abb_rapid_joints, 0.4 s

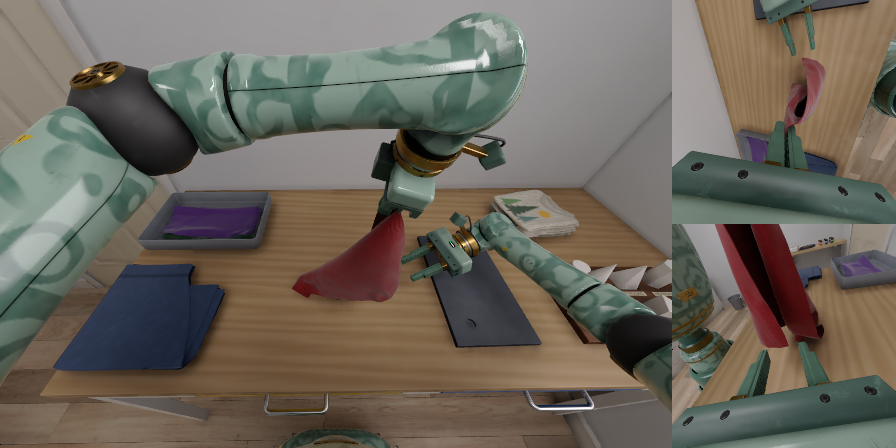R joints 47 41 -49 68 157 -102 -67, 463 -183 117, -25 90 -36, 96 26 0, 41. L joints 109 -6 -84 88 130 -131 38, 433 -83 346, 34 13 -93, -92 24 -30, 2. Torso joints 340. Base. Head 0 46. Camera 146 0 598, 70 0 -72, 0 -100 0
T_ROB_R: MoveAbsJ [46.7,40.7,-49.0,68.0,156.8,-102.3,-67.0], vmax, fine, tool0;
T_ROB_R: g_MoveTo 40.5;
T_ROB_L: MoveAbsJ [108.9,-6.2,-83.6,88.1,130.4,-131.3,37.6], vmax, fine, tool0;
T_ROB_L: g_MoveTo 2.3;
Set_torso [340.4];
Set_base [0.0,0.0,0.0];
Set_head [-0.1,45.8];

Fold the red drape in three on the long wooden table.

T_ROB_R: MoveAbsJ [48.6,40.0,-50.4,66.2,158.2,-106.9,-66.2], vmax, fine, tool0;
T_ROB_L: MoveAbsJ [108.9,-6.0,-83.2,89.8,131.1,-131.7,35.9], vmax, fine, tool0;
T_ROB_L: g_MoveTo 5.2;
Set_base [0.0,0.1,0.0];
